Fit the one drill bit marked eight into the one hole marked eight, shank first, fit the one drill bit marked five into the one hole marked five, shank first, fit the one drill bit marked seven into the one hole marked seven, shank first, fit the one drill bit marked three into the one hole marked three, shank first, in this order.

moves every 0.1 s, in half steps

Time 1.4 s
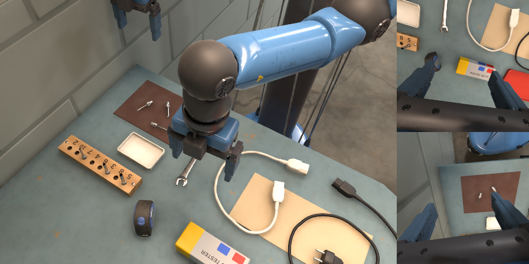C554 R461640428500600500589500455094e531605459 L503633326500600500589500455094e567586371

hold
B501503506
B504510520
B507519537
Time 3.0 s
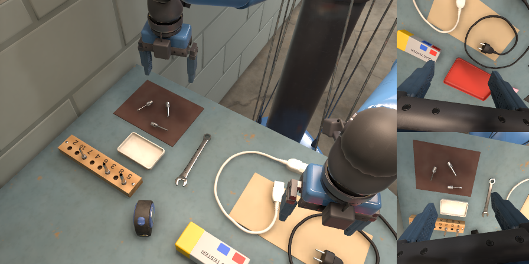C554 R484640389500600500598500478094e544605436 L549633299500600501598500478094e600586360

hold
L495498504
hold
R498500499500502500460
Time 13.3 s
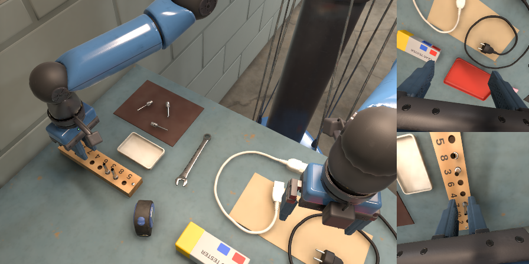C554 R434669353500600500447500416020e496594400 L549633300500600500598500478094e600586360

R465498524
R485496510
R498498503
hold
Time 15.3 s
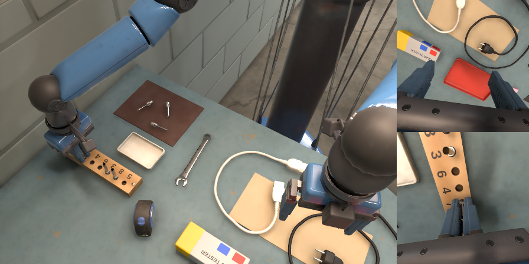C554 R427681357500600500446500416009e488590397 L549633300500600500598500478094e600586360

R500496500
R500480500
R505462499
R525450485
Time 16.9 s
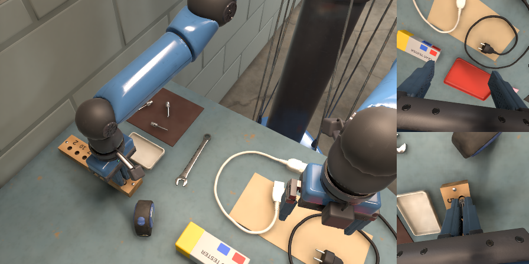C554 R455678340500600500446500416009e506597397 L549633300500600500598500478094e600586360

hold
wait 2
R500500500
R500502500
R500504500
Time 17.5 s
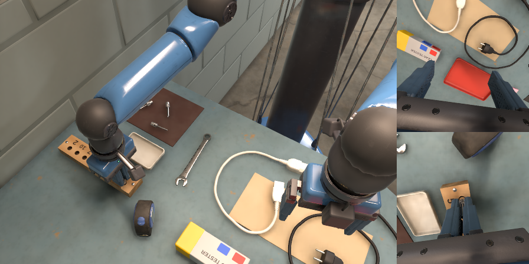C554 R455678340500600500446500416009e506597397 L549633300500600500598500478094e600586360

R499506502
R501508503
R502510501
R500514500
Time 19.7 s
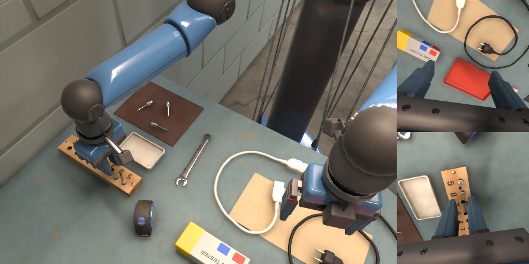C554 R448669344500600500446500416020e505598399 L549633300500600500598500478094e600586360

R457496526
R478498515
R493500505
R499498502502500501500
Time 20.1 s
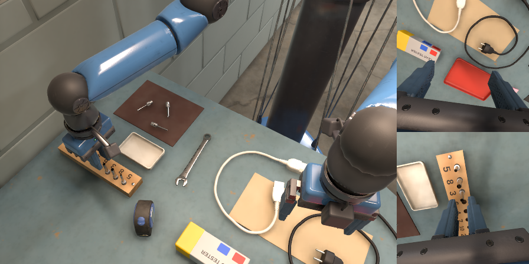C554 R444669347500600500447500416020e502597400 L549633300500600500598500478094e600586360

hold
hold
R500512500
R500524500
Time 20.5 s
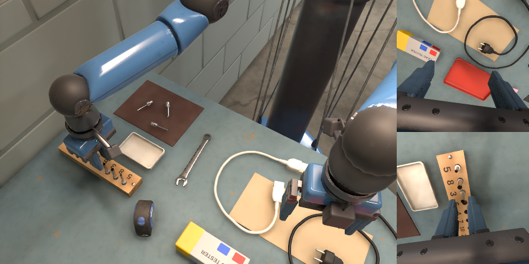C554 R444671347500600501447500415020e502597399 L549633300500600500598500478094e600586360

R500538500
R500548500
R502542501
R502528501
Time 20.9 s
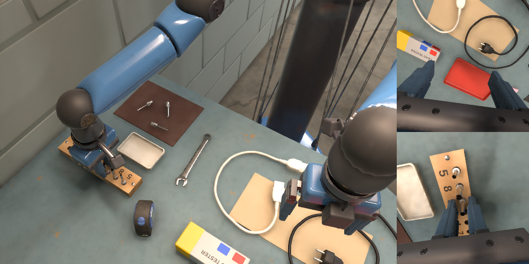C554 R444680347500600501447501416020e500596398 L549633300500600500598500478094e600586360

R500512500
hold
hold
R502500501500500500480
hold
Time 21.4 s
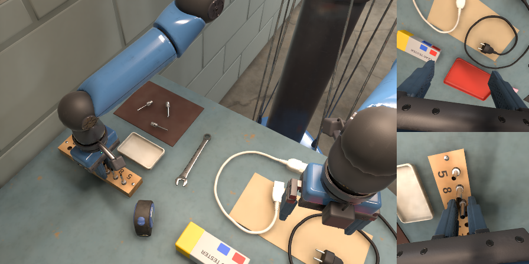C554 R444681347500600501447500416020e500595397 L549633300500600500598500478094e600586360

R500500500
hold
hold
hold
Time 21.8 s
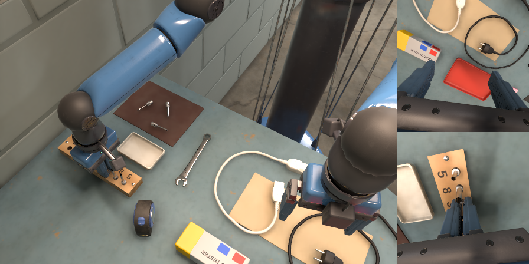C554 R444681347500600501447500416009e500595397 L549633300500600500598500478094e600586360

R500496500
R500480500
R496464502
R474464517
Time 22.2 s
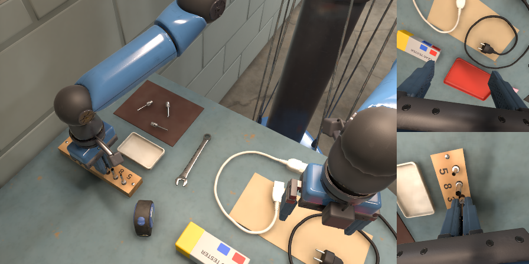C554 R443676347500600500447500415009e501596398 L549633300500600500598500478094e600586360

R450474534
R433486544
R427498546
R450514531
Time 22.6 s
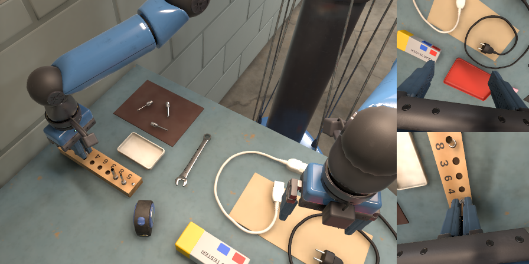C554 R429674356500600500446500416009e493593399 L549633300500600500598500478094e600586360

R479522513
R495518504
R502508501
hold
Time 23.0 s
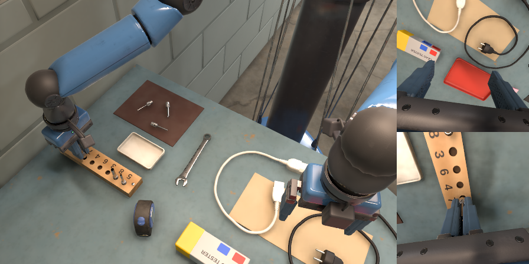C554 R428677357500600501447500415009e490591399 L549633300500600500598500478094e600586360

R500500500
hold
hold
hold
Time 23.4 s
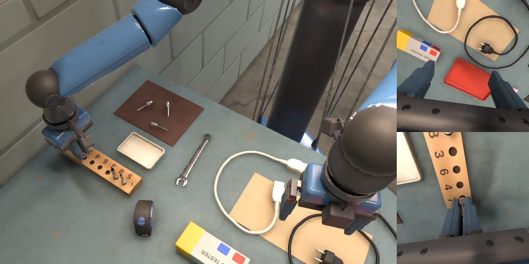C554 R427677357500600500447500416009e490591399 L549633300500600500598500478094e600586360

hold
hold
R503502499
R501506498
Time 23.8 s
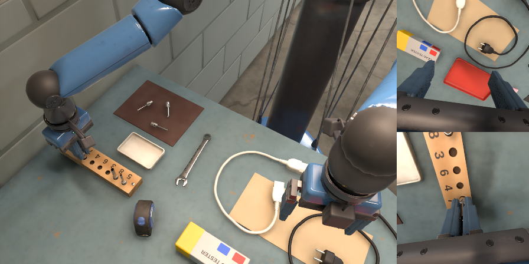C554 R428678357500600501446500416009e490591398 L549633300500600500598500478094e600586360

R500508500
R500508500
R500510500
R502510501
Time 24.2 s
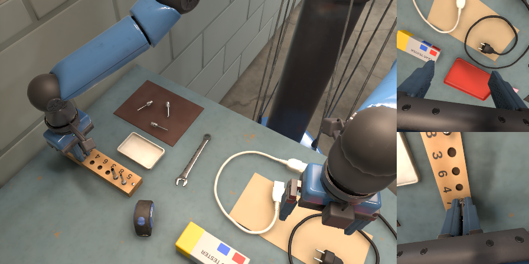C554 R428680357500600501446501416009e489590398 L549633300500600500598500478094e600586360

R502508501
R500506500
hold
hold
hold
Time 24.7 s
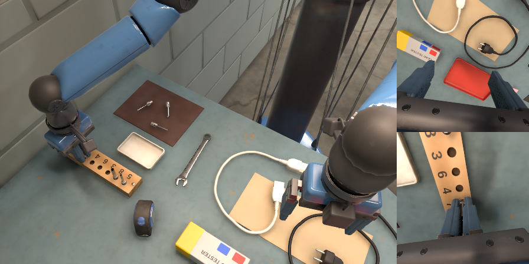C554 R428681357500600500447500416009e488589397 L549633300500600500598500478094e600586360

R500502500500500500511
hold
hold
hold
hold
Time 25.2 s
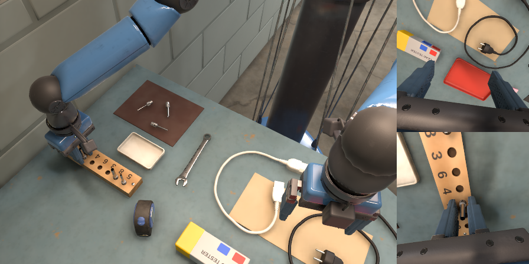C554 R428681357500600501447500416020e488590397 L549633300500600500598500478094e600586360

hold
R500490500
R502472501
R504456505498498499500
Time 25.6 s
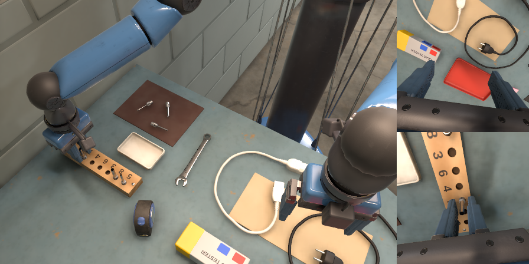C554 R428677357500600500447500415020e490591398 L549633300500600500598500478094e600586360

R508442509500494496500
R516448521502484492500
R525472533502474489500
R530492543502468485500
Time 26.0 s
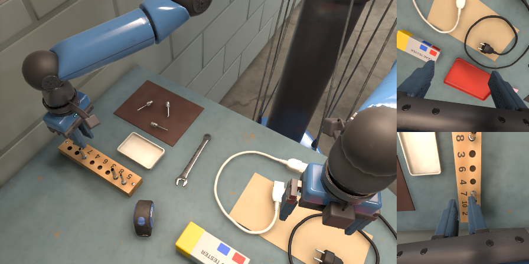C554 R432669362506600501460503409020e495595403 L549633300500600500598500478094e600586360

R532498544501466482500
R532498544501466482500
R532498544502466485500
R532498544502464485500
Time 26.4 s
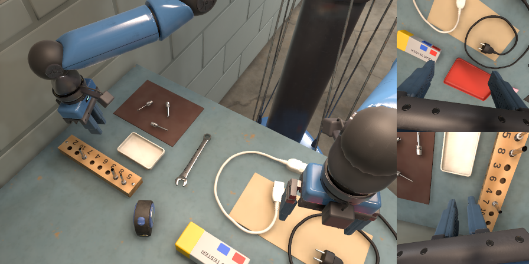C554 R439668372517598505486508401020e497597407 L549633300500600500598500478094e600586360

R534500545503466483500
R534502545503466483500
R532502544500466484500
R532504544500466484500
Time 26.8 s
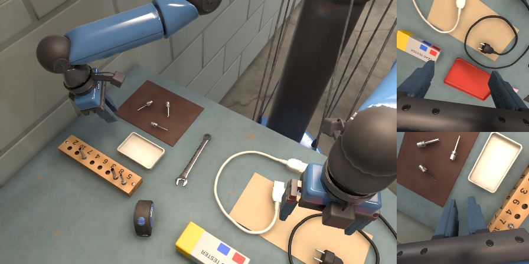C554 R445669381526596511510508401020e500599410 L549633300500600500598500478094e600586360

R532508544502466485500
R530508543502466485500
R532508544503466483500
R532508544503466483500
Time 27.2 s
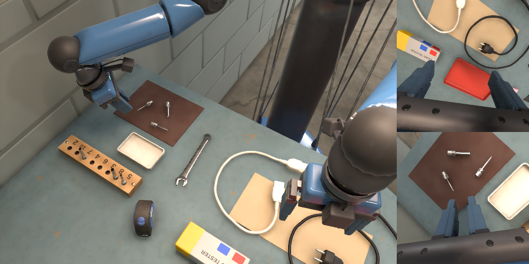C554 R453671391534592521539506408020e503601413 L549633300500600500598500478094e600586360

R532510544502466485500
R530510543502466485500
R528510539502468485500
R523516532502474489500
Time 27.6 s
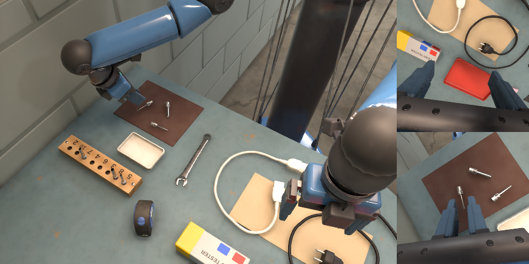C554 R460673400538587530561501421020e507602415 L549633300500600500598500478094e600586360

R514522520501486494500
R507522508499494497500
R501514503
hold
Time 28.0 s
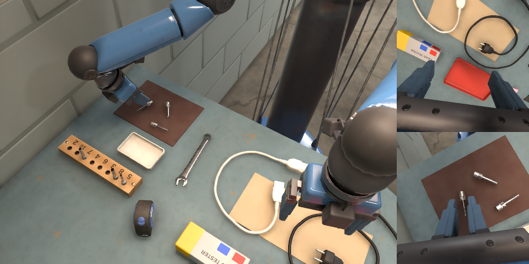C554 R461677402538587532565500424020e508602415 L549633300500600500598500478094e600586360

R500500500
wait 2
R500500500
R500504500
R499510502
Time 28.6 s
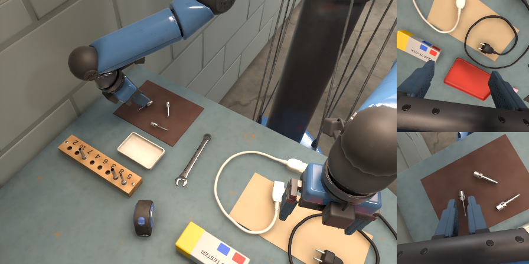C554 R461678402538587532565500424020e508602415 L549633300500600500598500478094e600586360

R499518502501500498500
R501528503
R499530502
R502524501
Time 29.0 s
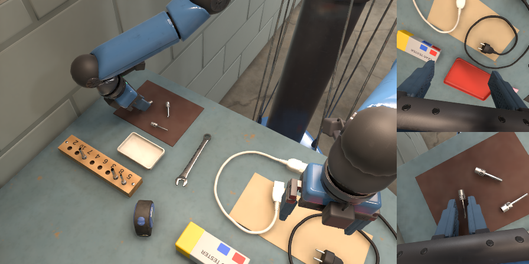C554 R461684403539586532565500424020e505601414 L549633300500600500598500478094e600586360

R500512500
R500504500
hold
R502500501502500501480
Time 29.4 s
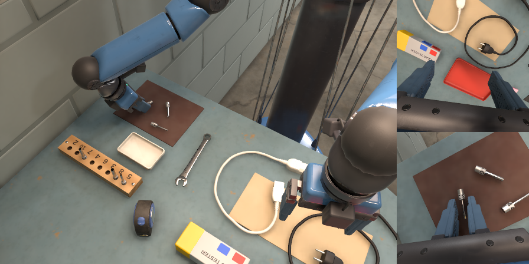C554 R461685403539586532565500424020e505601414 L549633300500600500598500478094e600586360

hold
hold
hold
hold
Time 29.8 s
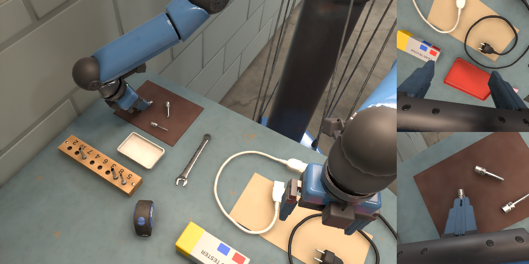C554 R461685403538586533565501424001e505601414 L549633300500600500598500478094e600586360

hold
R500496500
R500480500
R500464500
R500460500
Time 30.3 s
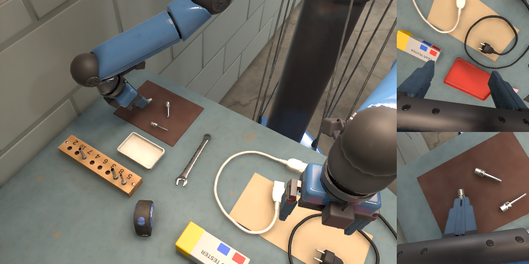C554 R461681403538586533565501424001e507602415 L549633300500600500598500478094e600586360

R502466501
R500480500
hold
hold
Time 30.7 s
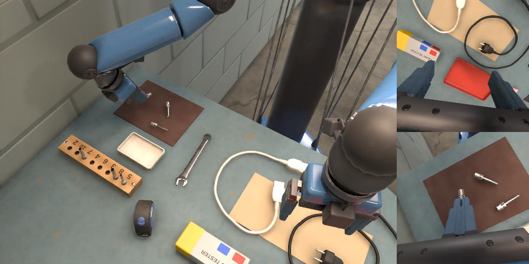C554 R461676403538586533565501424001e508602415 L549633300500600500598500478094e600586360

hold
hold
R498496492494498503500
R496494484486496508500
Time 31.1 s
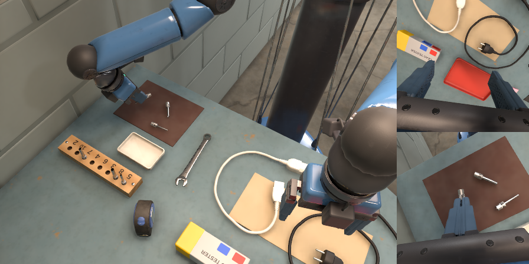C554 R461676402537587532565500424001e509603416 L549633300500600500598500478094e600586360

R496494479485494510500
R493496475484494512500
R490494469478492515500
R489492463472492516500
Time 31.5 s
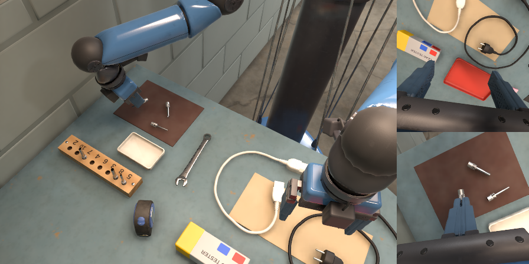C554 R459675396527594521569496428001e514604418 L549633300500600500598500478094e600586360

R488490461471492518500
R487490458470490520500
R488490456470490520500
R487490458471490518500
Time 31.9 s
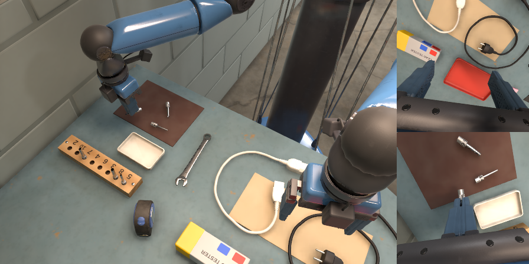C554 R457673388514599503574491434001e520605421 L549633300500600500598500478094e600586360

R487492458470490520500
R487492458470492520500
R487492458470492520500
R489492459470490520500
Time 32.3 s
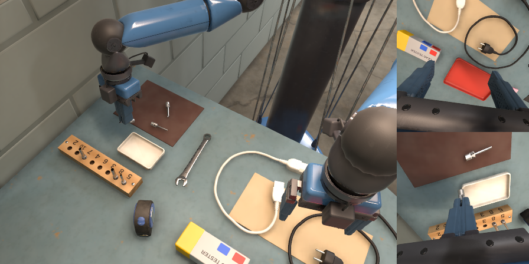C554 R453671377499598479581488442001e526606424 L549633300500600500598500478094e600586360

R489494459470490520500
R488494456471490518500
R488494456471490518500
R489498459470490520500
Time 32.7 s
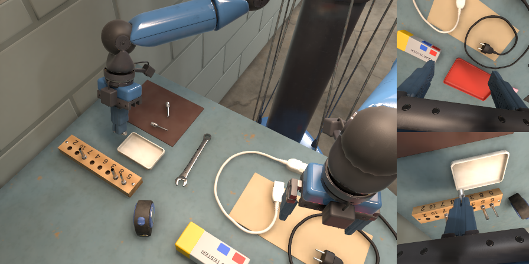C554 R451670369489591460586489450001e530606426 L549633300500600500598500478094e600586360

R489498459470490520500
R489498459470490520500
R489498459470490520500
R489498459470492520500
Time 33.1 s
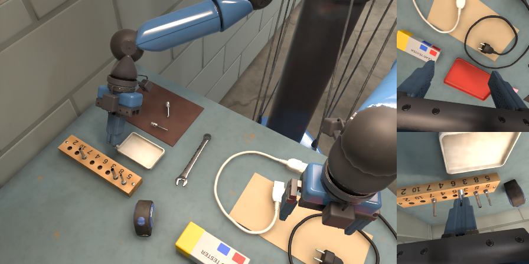C554 R448669359480575438592492461001e531606426 L549633300500600500598500478094e600586360

R490498457471492518500
R491498460471490518500
R490500462471490518500
R491504467475492515500
